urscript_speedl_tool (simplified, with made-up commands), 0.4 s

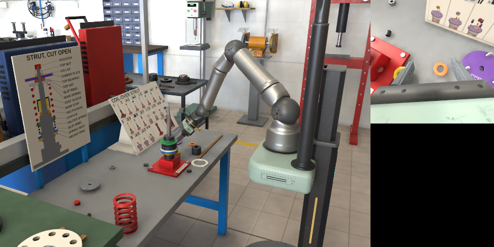R -64 691 1661, -70 71 -8, -11 0 99, 80. Base. Camera 1483, 0 34 94, 100 1 0

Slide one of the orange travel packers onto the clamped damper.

speedl(in_tool([-0.007, 0.044, 0.027, -0.02, 0.00, 0.01]), a=5)
rq_move(121)
set_base([0.000, 0.000, 0.000])
